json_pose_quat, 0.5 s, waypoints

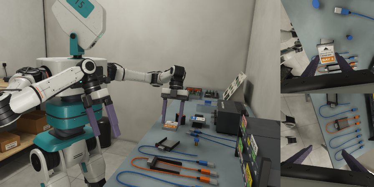R 417 -138 149, 33 9 -94, 94 -15 31, 128. L 503 223 115, 10 -32 -94, 95 30 0, 69. Base. Camera 968 -674 478, -58 78 -22, 80 60 4
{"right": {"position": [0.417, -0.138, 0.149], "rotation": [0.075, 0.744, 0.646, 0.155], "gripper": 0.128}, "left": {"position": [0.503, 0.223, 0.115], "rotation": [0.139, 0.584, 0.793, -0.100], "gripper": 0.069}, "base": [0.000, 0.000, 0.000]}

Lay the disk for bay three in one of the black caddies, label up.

{"right": {"position": [0.417, -0.139, 0.150]}, "left": {"position": [0.506, 0.153, 0.091], "rotation": [0.127, 0.680, 0.713, -0.117], "gripper": 0.059}}
